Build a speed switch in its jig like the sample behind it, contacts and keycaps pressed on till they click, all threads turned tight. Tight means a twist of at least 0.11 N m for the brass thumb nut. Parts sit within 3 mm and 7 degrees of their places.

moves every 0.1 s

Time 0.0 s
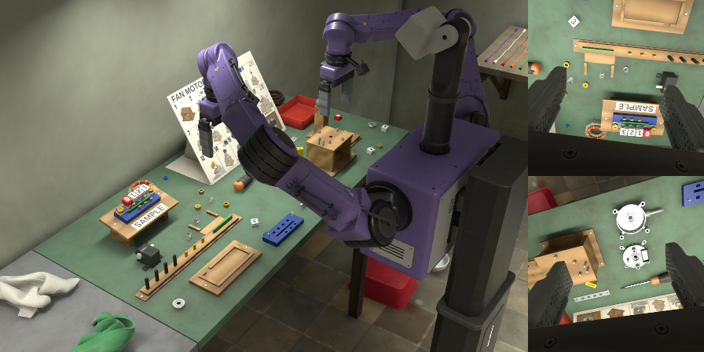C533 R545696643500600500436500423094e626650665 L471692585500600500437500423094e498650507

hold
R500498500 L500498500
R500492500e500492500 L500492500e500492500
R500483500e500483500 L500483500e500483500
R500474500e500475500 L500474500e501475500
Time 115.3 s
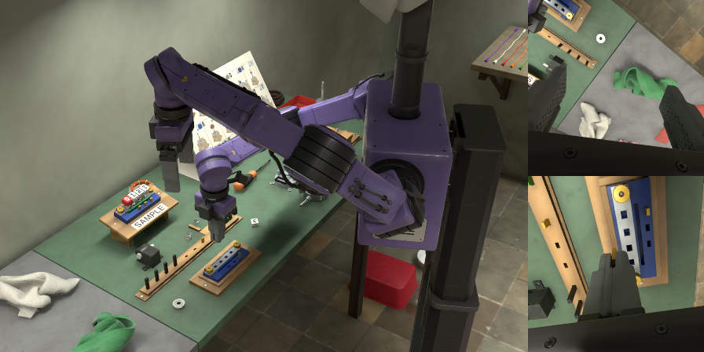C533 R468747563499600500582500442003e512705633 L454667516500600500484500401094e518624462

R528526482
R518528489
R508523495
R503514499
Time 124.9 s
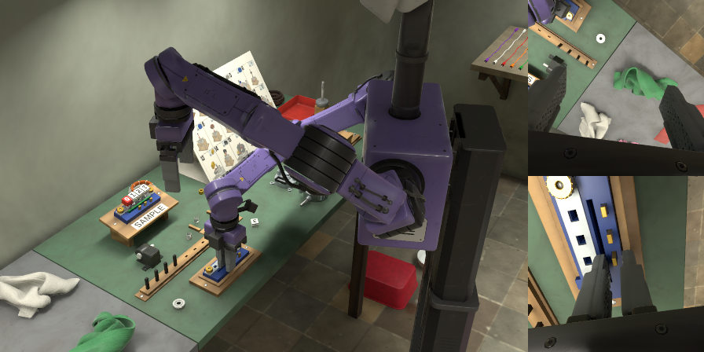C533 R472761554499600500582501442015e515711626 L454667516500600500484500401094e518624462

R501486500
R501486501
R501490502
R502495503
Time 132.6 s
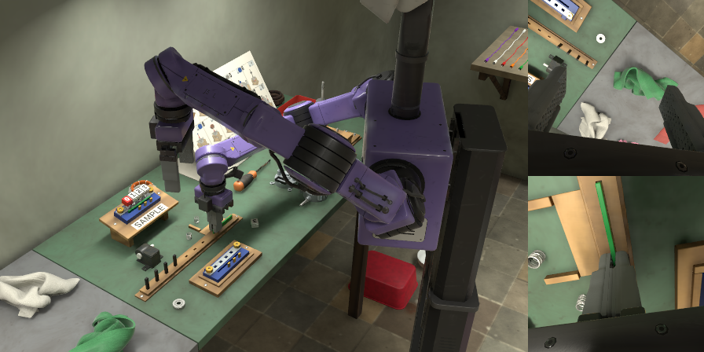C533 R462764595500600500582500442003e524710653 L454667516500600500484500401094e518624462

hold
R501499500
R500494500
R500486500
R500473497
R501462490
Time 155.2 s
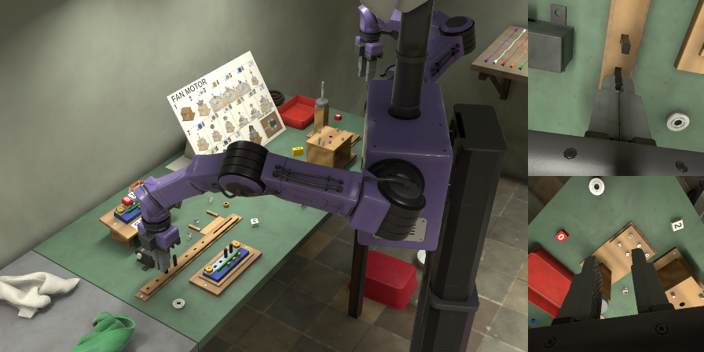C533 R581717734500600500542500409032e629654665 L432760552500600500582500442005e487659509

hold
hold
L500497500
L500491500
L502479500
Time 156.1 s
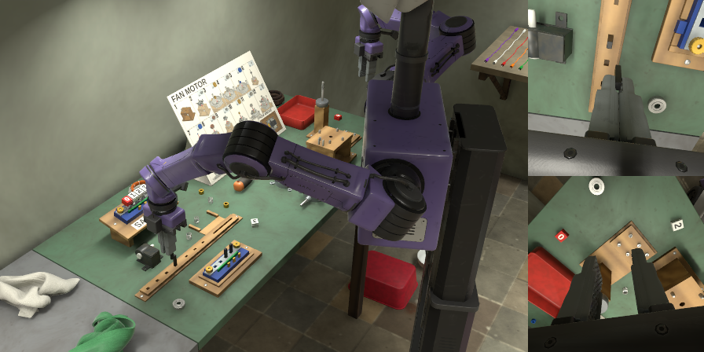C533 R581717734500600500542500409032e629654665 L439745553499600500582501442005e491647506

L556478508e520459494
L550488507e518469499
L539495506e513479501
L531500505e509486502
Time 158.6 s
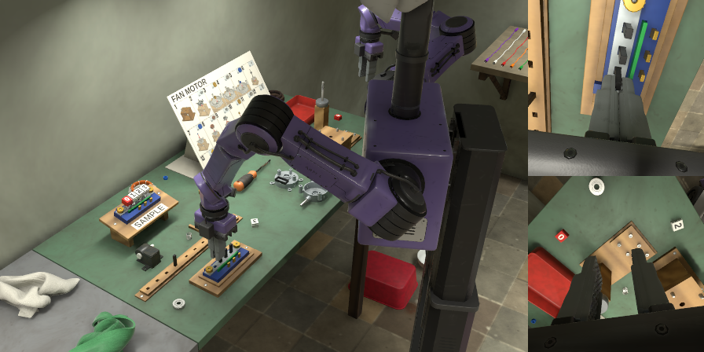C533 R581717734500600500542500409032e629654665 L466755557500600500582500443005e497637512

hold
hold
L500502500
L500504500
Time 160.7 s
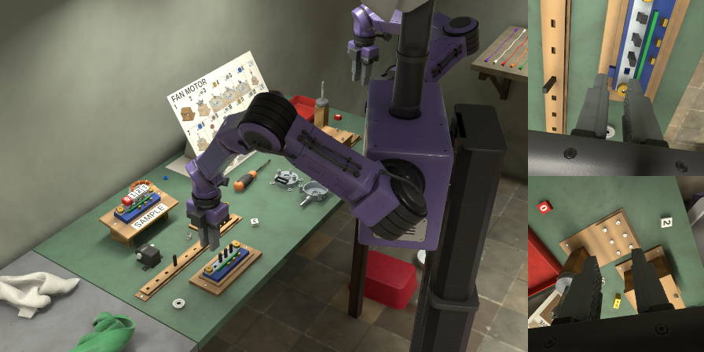C533 R574717724500600500564500423032e630654663 L460746558500600500582500443019e498634509

R452508463500457500500e492498508 L435496504
R445514468499454500500e484499517 L435511504
R440524477499453500500 L450528503
R439533486499454500500 L468538503
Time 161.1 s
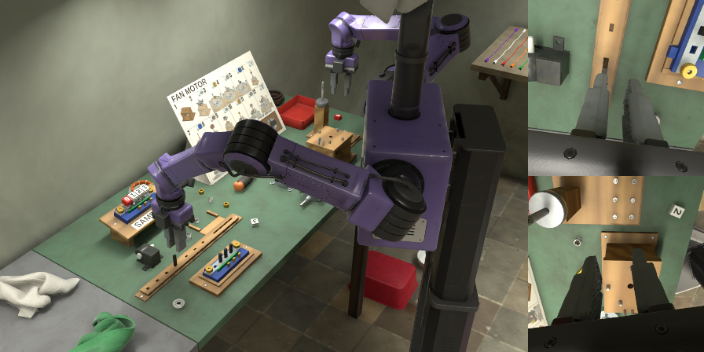C533 R555722714500600500595500467032e626654667 L440750559501600500582499443019e491648509

R442545495500458500500 L485537502
R448554502500464501500 L494529501500501501500
R458563505500472501500e460521531 L498517500
R468567506500479501500
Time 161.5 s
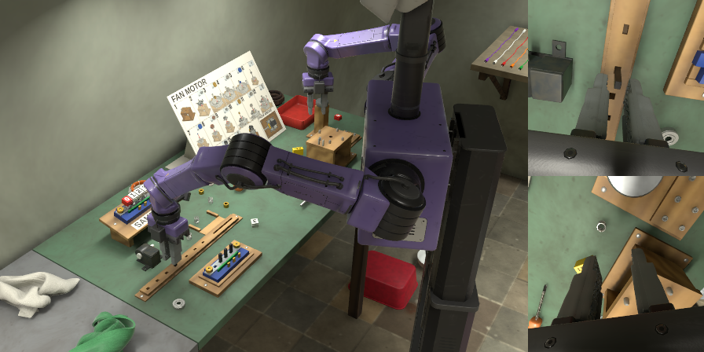C533 R538741714501600499600500509032e613661680 L437759559500600500582500442019e488657513

R481564504501487501500 L500502500
R490556503501493501500
R497542502
R500528502
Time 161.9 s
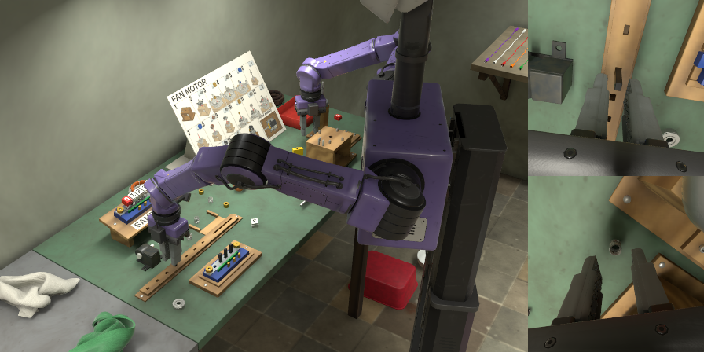C533 R534759715500600499598500518032e604666685 L437760559500600500582500442019e488657513

R500514501
hold
hold
R501500500
hold
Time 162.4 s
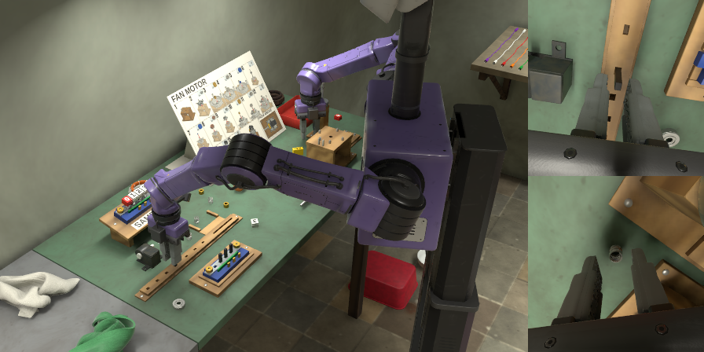C533 R534761715500600500598500517032e603668686 L437760559500600500582500442019e488657513

L500500500500500500481
hold
hold
hold
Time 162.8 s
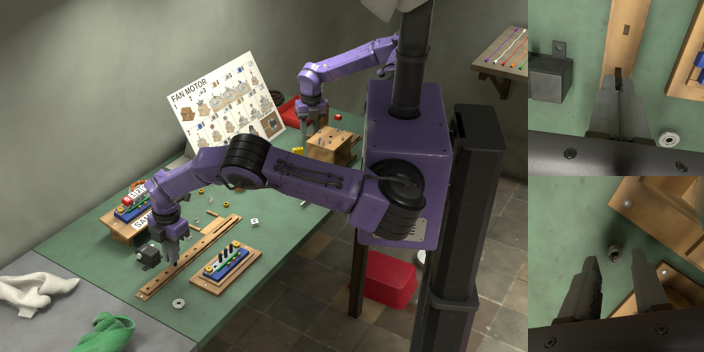C533 R534761715500600500598500517032e603667686 L437760559500600500582500442005e488657513

L500499500
L500495500
L500488499
L502476499
L506465498
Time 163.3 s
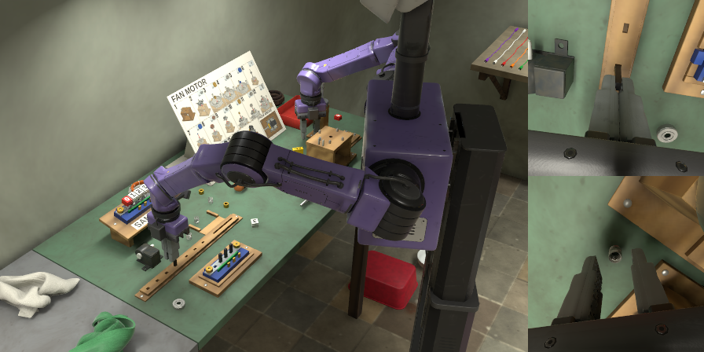C533 R534761715500600500598500517032e603667686 L437756559500600500582500442005e489655512

L517460496e510464486
L529462493
L540472490
L543482489
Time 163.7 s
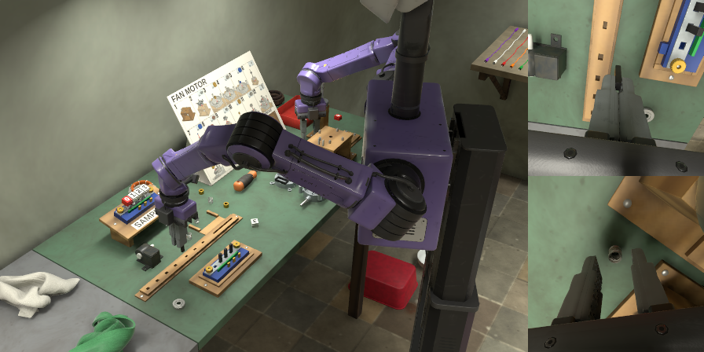C533 R534761715500600500598500517032e603668686 L445744557499600500582501442005e493641507

L538491491
L529497493
L525503494e507489494
L525508494
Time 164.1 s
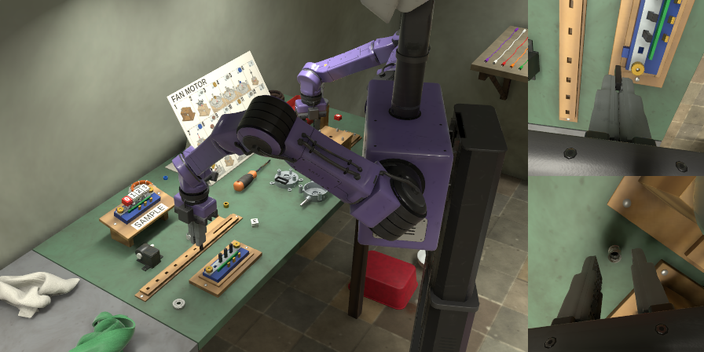C533 R534761715500600500598500517032e603668686 L456742555500600500582500442005e498633505

L523517494
L519525495
R500500500 L512527497
L506523499
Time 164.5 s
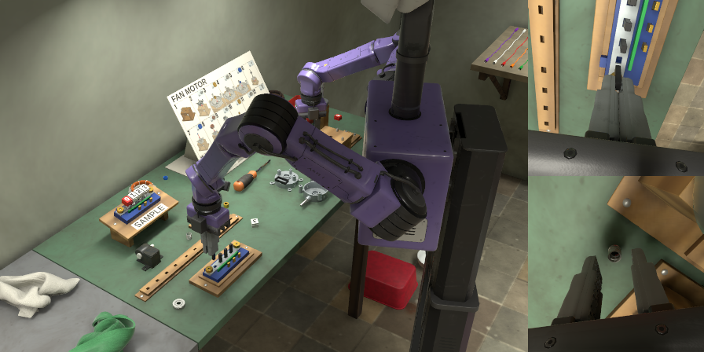C533 R534761715500600500598500517032e603668686 L463749553500600500582500442005e498634506

L501513500
hold
hold
hold
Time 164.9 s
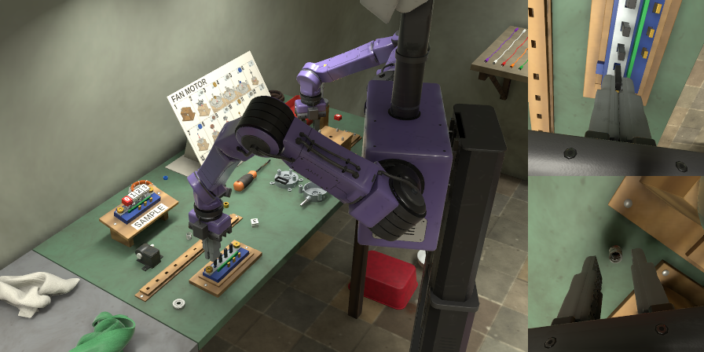C533 R534761715500600500598500517032e603668686 L463752553500600500582500442005e497635507

hold
L500500500500499500500
L499501500
L499503499
L500506499
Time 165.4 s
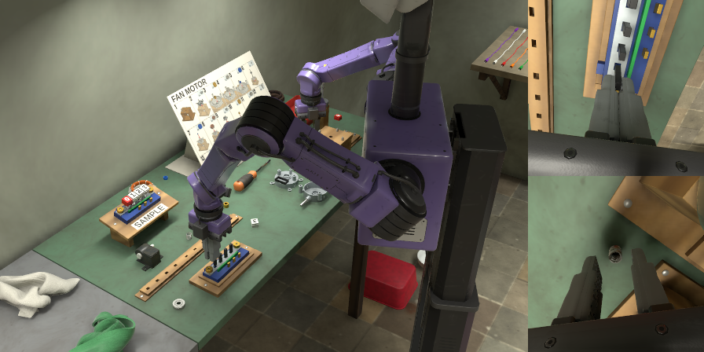C533 R534761715500600500598500517032e603668686 L463752553500600500582500443005e497635508

L500508500
L500508500
L500506500
hold
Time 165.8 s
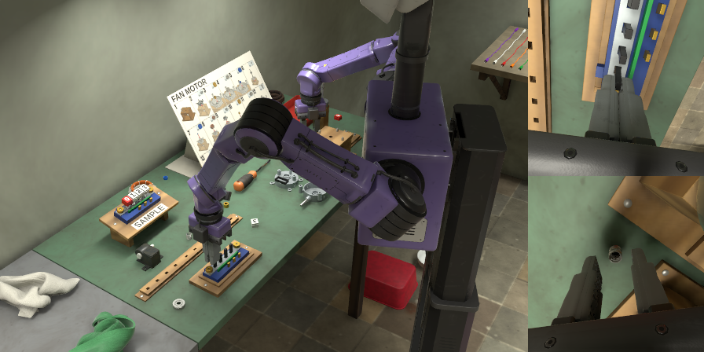C533 R534761715500600500598500517032e603668686 L463755553500600500582500443005e496637509

hold
hold
L500502500
L500504500
L500506500e496505498
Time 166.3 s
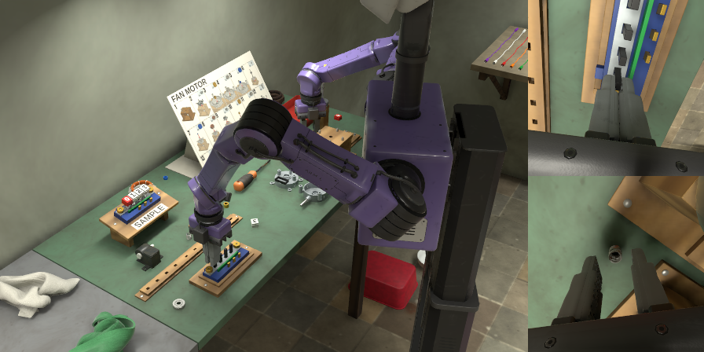C533 R534761715500600500598500517032e603668686 L463756553500600500582500443005e496637509

L500506500e496505498
Le497504498
hold
hold
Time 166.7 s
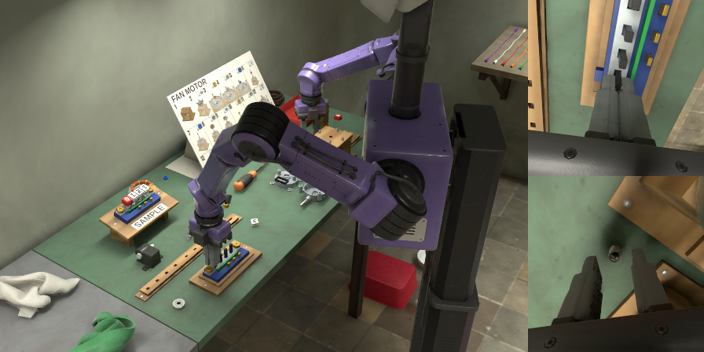C533 R534761715500600500598500517032e603668686 L463757553500600500582500443005e495639508

R500505500
R500510500
R500515500
R500515500
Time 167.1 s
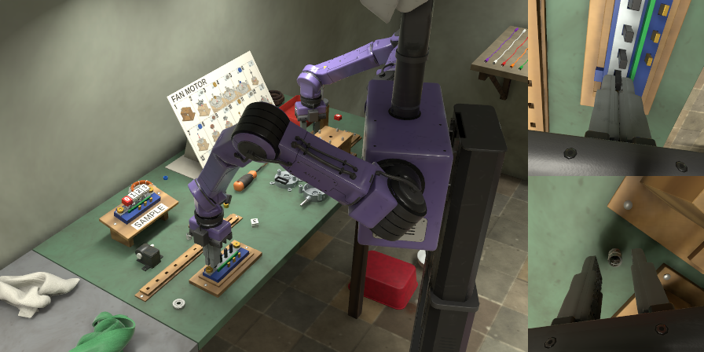C533 R534764715500600500598500517032e602668686 L463757553500600500582500443005e495639508

hold
R500505500
hold
hold
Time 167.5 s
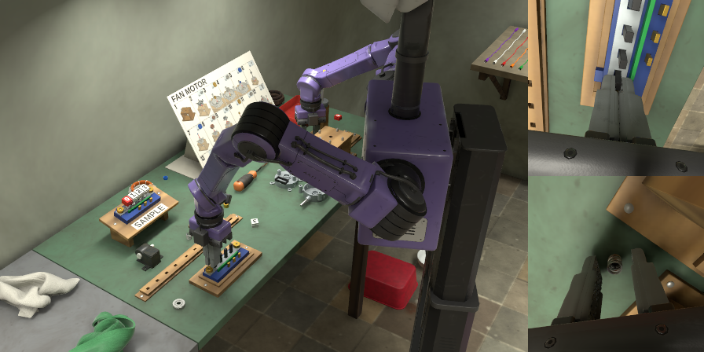C533 R534767715500600500598500517032e601669687 L463757553500600500582500443005e495639508

hold
R499500500500500499468 L500501499500500500514
hold
L500500500
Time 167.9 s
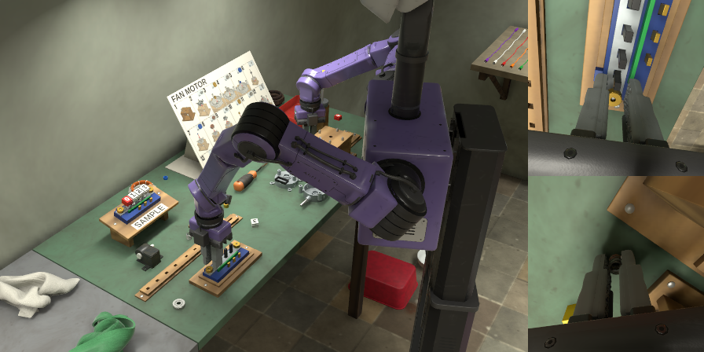C533 R534767715500600500599500517013e600669687 L463758553500600500582500443019e495639508

L500499500
R501498499 L500498500
R501493499 L500494500
R500485499 L500487499
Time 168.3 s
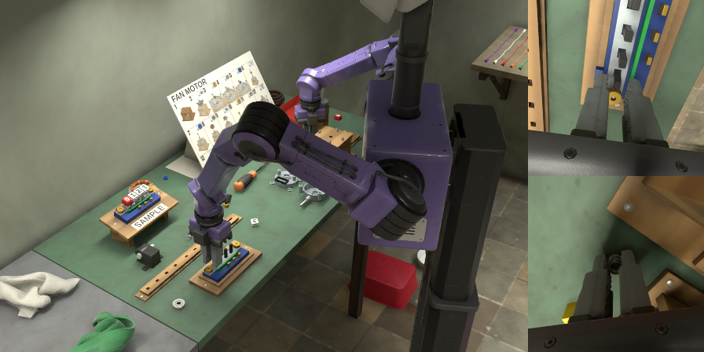C533 R534766715501600500598499517013e601669687 L463756553500600500582500443019e495638508

R498470497500499500500e511490495 L499475496
R496456492500496500500e514485493 L498464491
R490446477500490500500 L495458476
R483443461500484500500 L491459460
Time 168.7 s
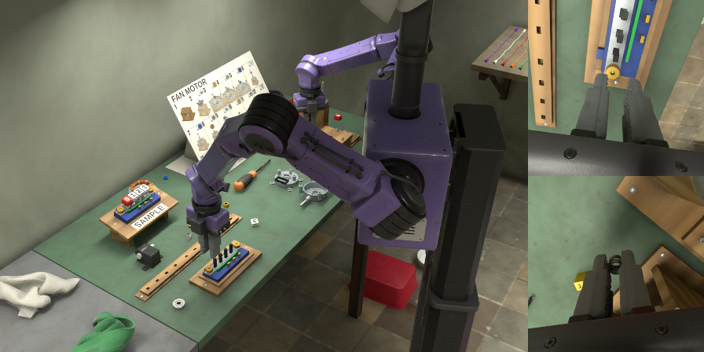C533 R532751711500600500597500524013e605665685 L462745549500600500582500443019e499632503

R476450444500477500500 L487468442
R471460433499472500500 L484477431e513490444
R468472425499469500500 L483487425500500499500e511497442
R466480422499468499500 L482493423e511503444
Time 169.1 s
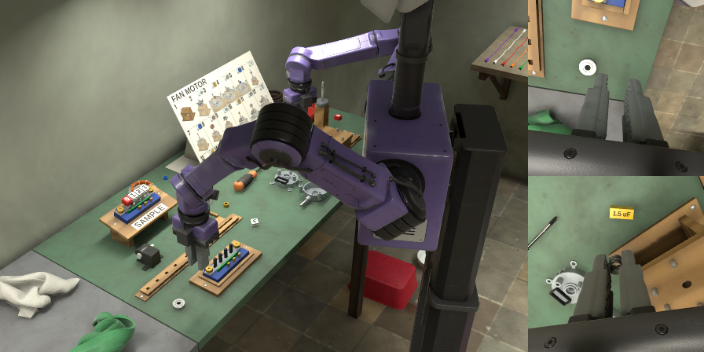C533 R522738689500600500585500553013e605664684 L457737526500600501582500443019e503627485

R466487421499467500500 L483498423e512506449
R466492421499466500500 L483500422e513509452
R466496421499466500500 L483501423e513512455
R466498420499467500500 L483501425e513513459
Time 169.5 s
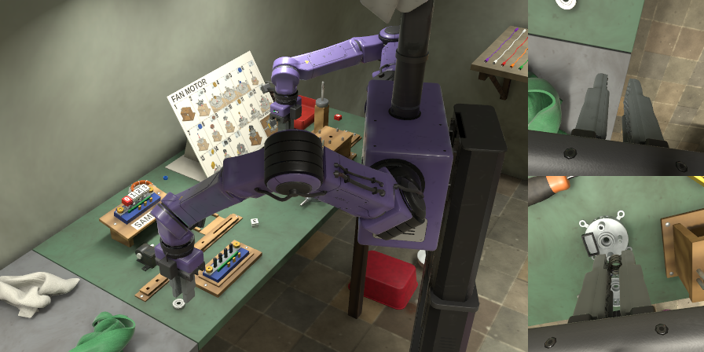C533 R511735662501600500558500582013e592669689 L451736500500600501582500443019e508630468

R466500420500467500500 L485501433e512514465
R466500421500467500500 L487501443
R466500421499467501500 L491501459
R466500421499467501500 L493500473
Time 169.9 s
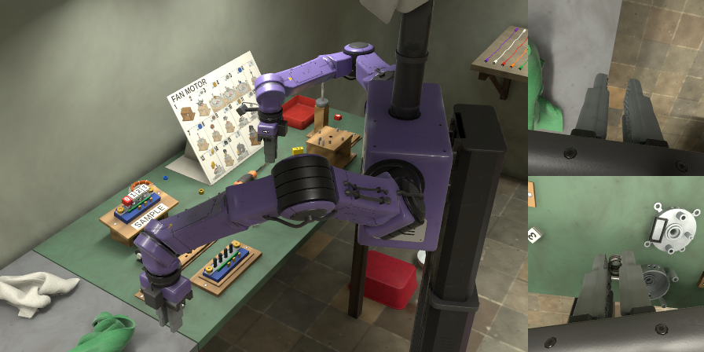C533 R501735638501600500527499596013e567682690 L447737483500600501582500443019e511634457

R465500421499466501500e417525471 L497500486
R466500421500466500500e418520462
R466500421499466500500
R466500420499467500500
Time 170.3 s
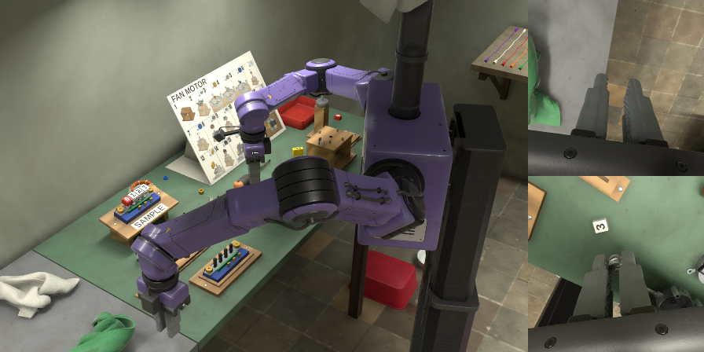C533 R488735608501600500482500598013e538689678 L446737479500600500582500443019e512635456

R465500420499467501500 L500500500
R465500420499467501500
R466500421499467501500
R466501421499467501500e456494429
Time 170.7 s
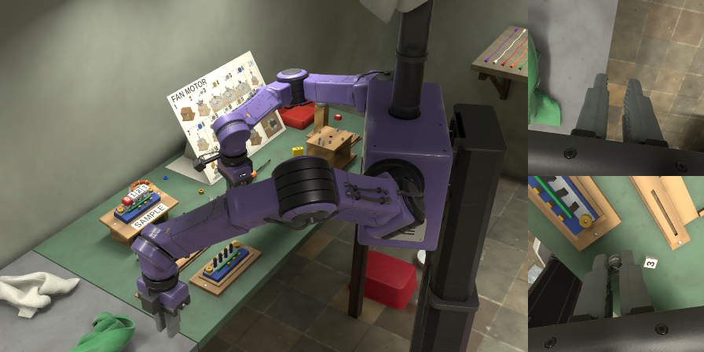C533 R476735581501600501446500584013e517687658 L446737479500600500582500443019e512634456

R467505424499468501500e465496428
R469511429499470501500e474499430
R475521444499476501500
R482529460499483501500
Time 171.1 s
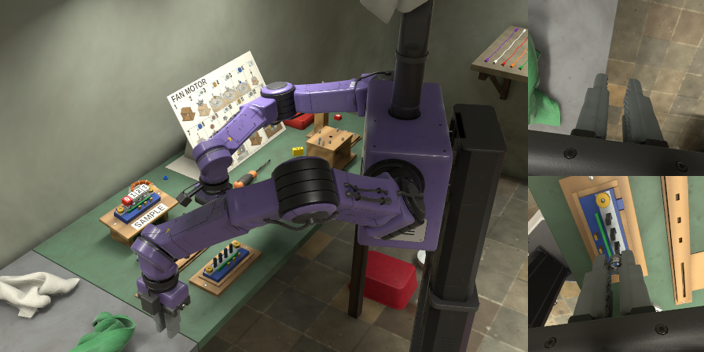C533 R466739558501600501422500562013e507686634 L446737479500600500582500443019e512635456

R489530479499490501500
R494526492
R497516499
R499508501
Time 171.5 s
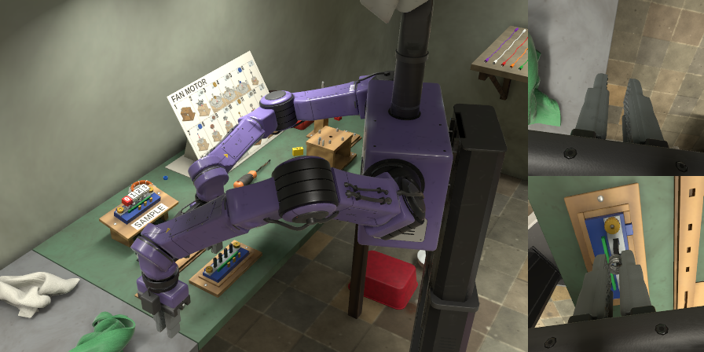C533 R464747555500600500418500557013e506690627 L446737479500600500582500443019e512635456

hold
hold
hold
R500506501
R500513502499501500500
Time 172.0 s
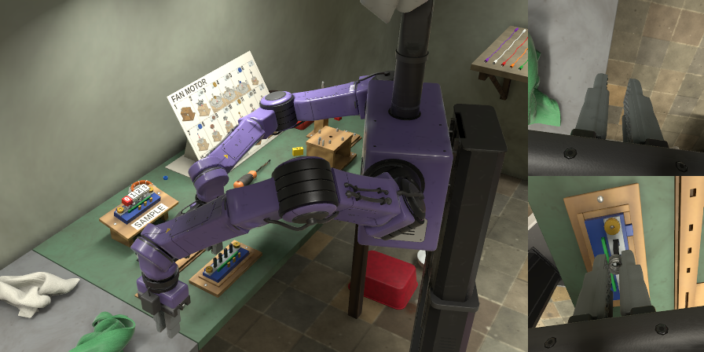C533 R464748555500600500418500557013e506690627 L446737479500600500582500443019e512635456

R501523501
R501528501
R501527500
R500522500
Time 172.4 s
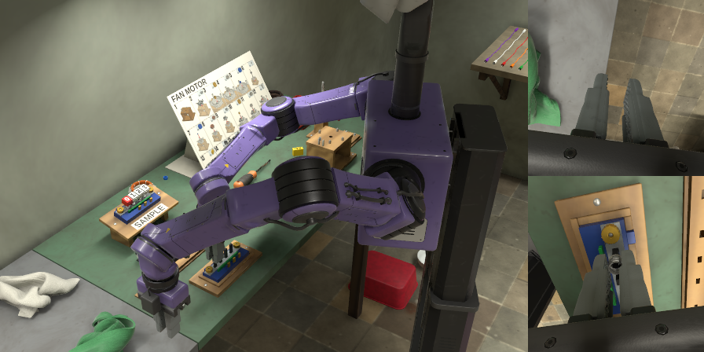C533 R465756555500600500418501558013e507695627 L446737479500600500582500443019e512635456

R500514500
hold
hold
hold
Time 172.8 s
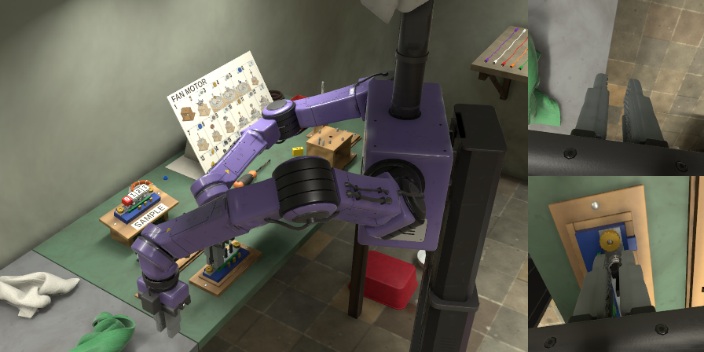C533 R464759555500600499418500558014e508696627 L447737479500600500582500443019e512635456

R500501500500500499510
R500501500500500499509
hold
hold
R501498500
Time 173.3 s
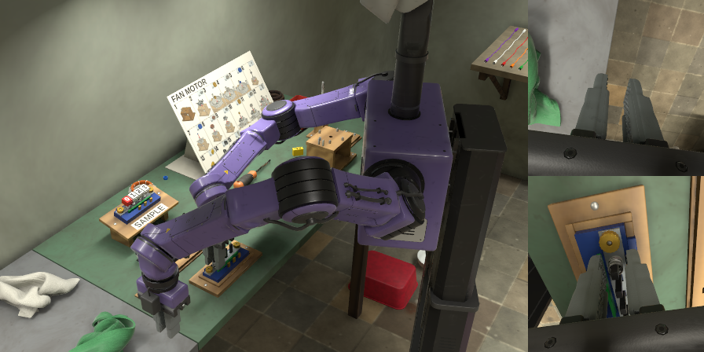C533 R464760555501600499418501558022e508697626 L446737479500600500582500443019e512635456

R501493500
R500486501
R498476506
R496469513
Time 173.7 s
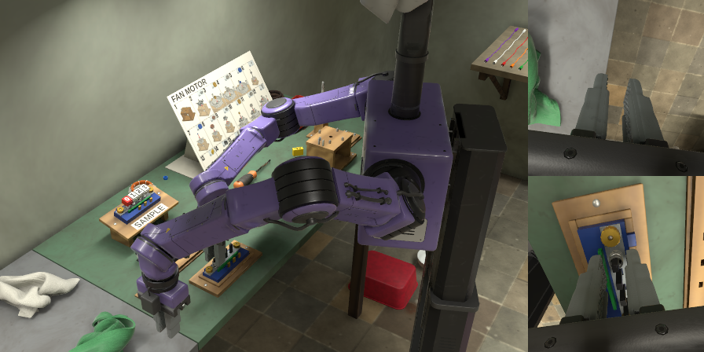C533 R464756555501600500418501558022e507695627 L446737479500600500582500443019e512635456

R491470530
R486478546e504489533
R480489563
R477496573500500500510
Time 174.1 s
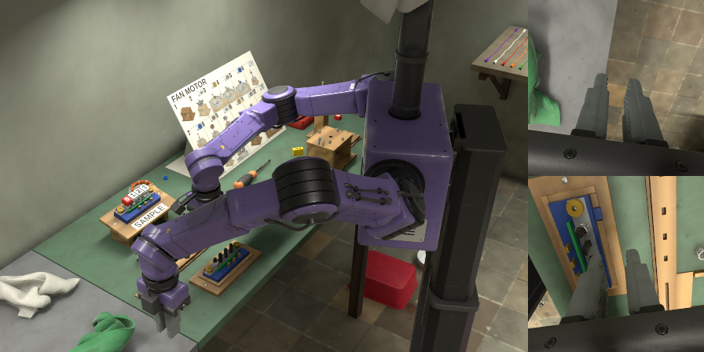C533 R460748568500600499418501558022e508690637 L447737479500600500582500443019e512635456

R476499578
R476501579
R477507575
R479515570
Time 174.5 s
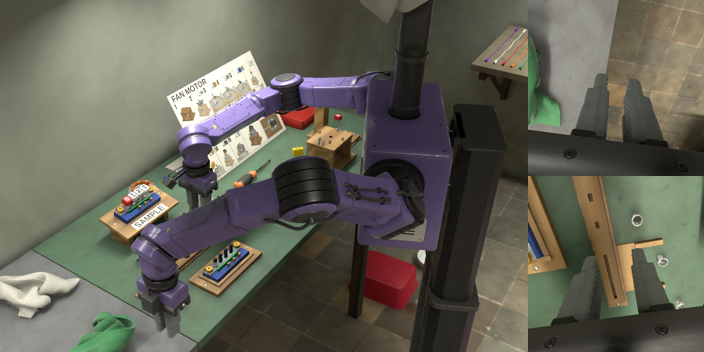C533 R453748591500600499418501558032e514688652 L446737479500600500582500443019e512635456

R484527554e512511516
R489534537
R495534519
R498525508
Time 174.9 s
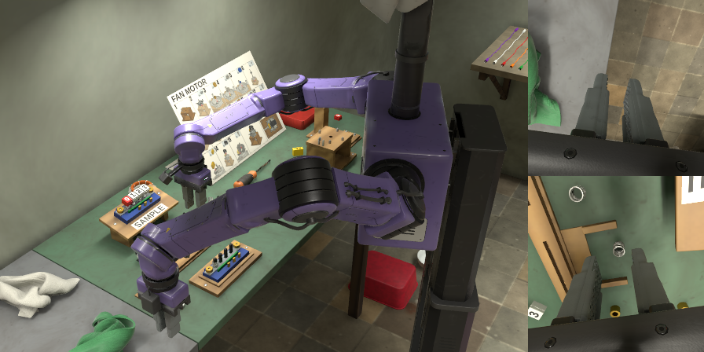C533 R448758610501600499418501558032e517692656 L446737479500600500582500443019e512635456

R500514501
hold
hold
R500500500
hold
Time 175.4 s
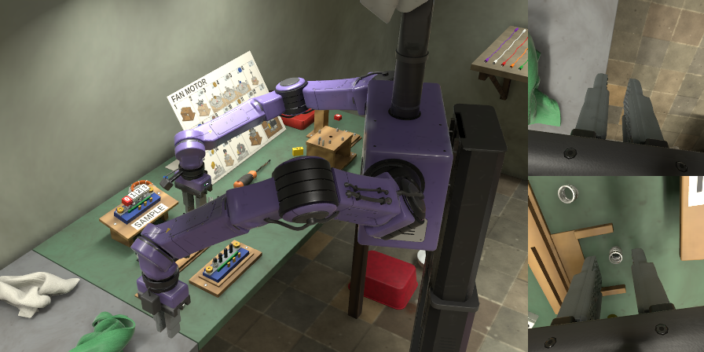C533 R447762610500600499418501558032e517694655 L446737479500600500582500443019e512635456

R500501500
R501505500
R501510500
R501514501
R501515500
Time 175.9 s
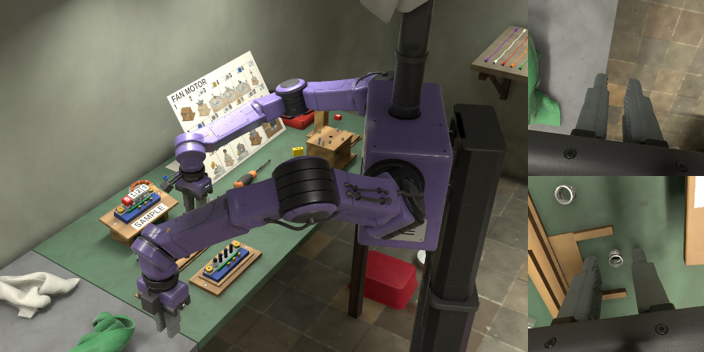C533 R448764610500600499418501558032e517695655 L446737479500600500582500443019e512635456

R500511500
hold
R500501500
hold
hold
